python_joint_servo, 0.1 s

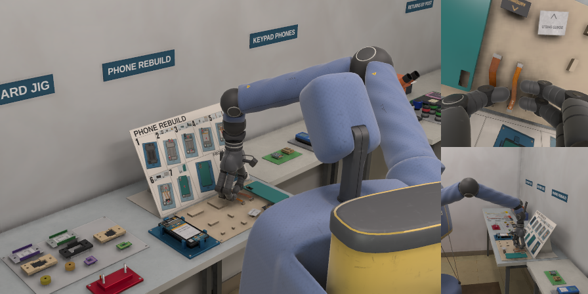R joints 116 21 -126 88 -64 25 28, 864 -119 18, 0 0 -100, -60 80 0, 15, tips 0 -19 159, 15 18 160, -15 18 160. Torso joints 464. Base. Camera -699 555 935, 85 -34 -40, -37 -93 1
arm.servo_j([2.027, 0.359, -2.200, 1.539, -1.125, 0.433, 0.496])
arm.gripper.move(0.015)
arm.move_thumb(0.000, -0.019, 0.159)
arm.move_index(0.015, 0.018, 0.160)
arm.move_middle(-0.015, 0.018, 0.160)
torso.move(0.464)
base.move(0.000, 0.000, 0.000)

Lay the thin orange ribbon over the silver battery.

arm.servo_j([2.020, 0.359, -2.200, 1.539, -1.121, 0.427, 0.498])
arm.move_thumb(0.000, -0.019, 0.158)
arm.move_middle(-0.015, 0.018, 0.161)
